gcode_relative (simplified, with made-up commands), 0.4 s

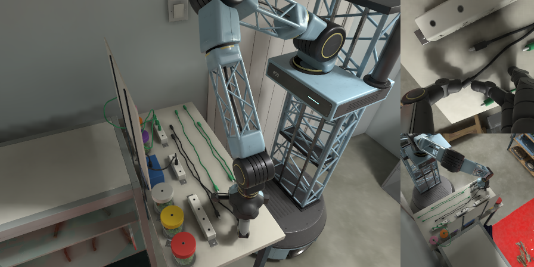R 556 304 863, -4 -6 -100, -52 -85 7, 16, tips 0 -22 158, 30 95 176, 0 17 161, -30 96 175. Camera 910 665 1678, -36 -65 -67, -88 47 1

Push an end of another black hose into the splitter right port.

G91 G1 X-0.4 Y0.0 Z0.3 A0.0 B0.0 C0.0 S1.4
M100 (thumb) 0.0 1.1 -1.0
M100 (index) 0.0 6.1 -3.6
M100 (middle) 0.0 -1.0 -2.0
M100 (ring) 0.0 6.9 -3.0
